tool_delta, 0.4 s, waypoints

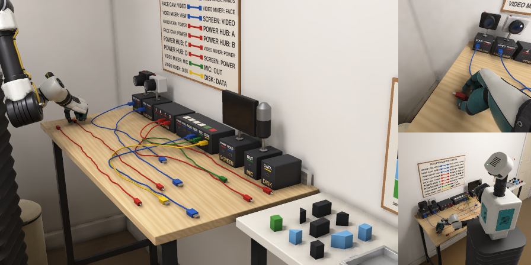R -512 585 2016, -26 87 43, 86 1 51, 15, tips 15 26 124, 15 68 125, 6 44 74, -10 40 66, -22 39 60. Base. Camera 600, -1 31 95, 100 3 0

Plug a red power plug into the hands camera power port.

R500499500500500500493t500506500i500494500m500500500r500500499l501500500 B500500500
